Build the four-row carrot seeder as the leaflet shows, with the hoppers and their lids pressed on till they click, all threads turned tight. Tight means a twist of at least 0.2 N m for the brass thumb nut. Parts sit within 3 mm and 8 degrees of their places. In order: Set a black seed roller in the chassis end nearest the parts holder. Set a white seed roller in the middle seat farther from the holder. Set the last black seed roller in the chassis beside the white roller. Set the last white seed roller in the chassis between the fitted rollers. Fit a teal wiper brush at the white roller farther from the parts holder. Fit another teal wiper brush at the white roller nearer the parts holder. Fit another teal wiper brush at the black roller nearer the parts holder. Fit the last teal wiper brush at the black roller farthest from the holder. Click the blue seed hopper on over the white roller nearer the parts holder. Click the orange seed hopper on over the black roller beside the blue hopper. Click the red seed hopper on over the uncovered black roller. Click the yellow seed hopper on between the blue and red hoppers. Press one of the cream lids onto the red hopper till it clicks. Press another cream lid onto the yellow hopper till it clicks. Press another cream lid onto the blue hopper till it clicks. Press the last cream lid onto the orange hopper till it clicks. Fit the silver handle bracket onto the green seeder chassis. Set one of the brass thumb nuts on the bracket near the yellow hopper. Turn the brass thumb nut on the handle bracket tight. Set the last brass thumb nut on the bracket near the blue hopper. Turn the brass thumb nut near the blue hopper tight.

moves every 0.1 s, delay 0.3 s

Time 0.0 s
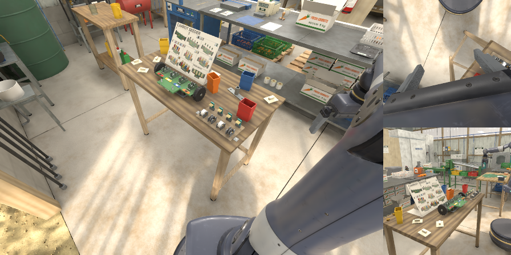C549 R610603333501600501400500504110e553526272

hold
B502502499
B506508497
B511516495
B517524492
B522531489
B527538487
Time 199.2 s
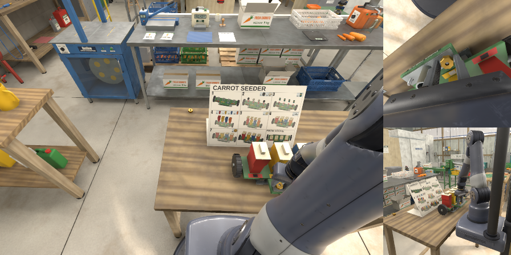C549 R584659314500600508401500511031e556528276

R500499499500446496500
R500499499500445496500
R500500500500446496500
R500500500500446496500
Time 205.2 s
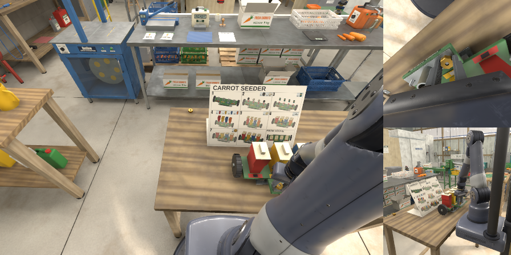C549 R584659313502600507416498554024e556528276

R500500500502555505500
R500499500502551504500
R500499501502531503500
R500499501501507501510
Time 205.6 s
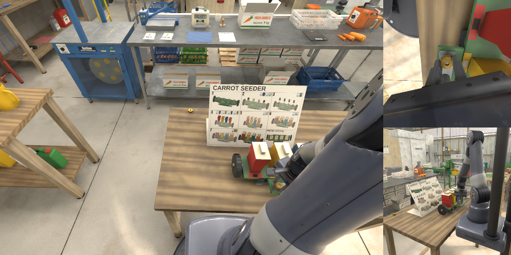C549 R584659313501600507485494599024e556528277

R500499501501479499507
R500500501501456497500
R499500499501448497500
R499500499500445497500
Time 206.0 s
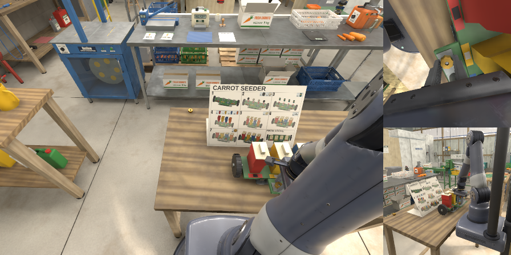C549 R584659314501600507498493600034e556528277

R500500500500446496500
R500500500500445496500
R500500499500446496500
R500500500500445496500
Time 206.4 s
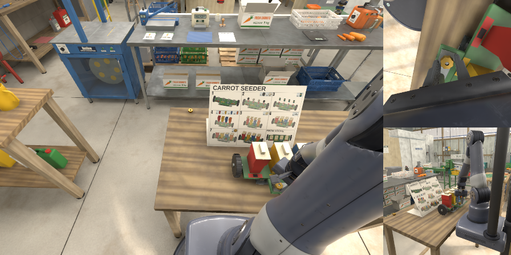C549 R584659314501600508425495567031e556528277

R500499500500445496500
R500499500500446496500
R500500500500446496500
R500500500500446496500
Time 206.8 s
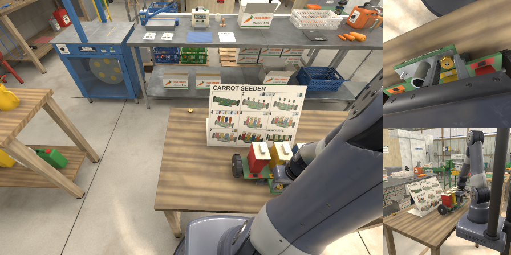C549 R584659314501600508401502490031e556528276

R501500500500444496500
R501500499500445496500
R500500500500445496500
R500500500500449496500
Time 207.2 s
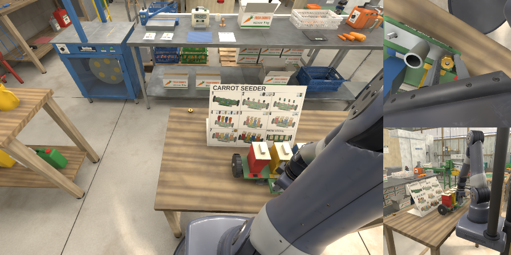C549 R584659314501600508441507420031e556528276

R500500500500468498500
hold
R500499500500499500500
hold
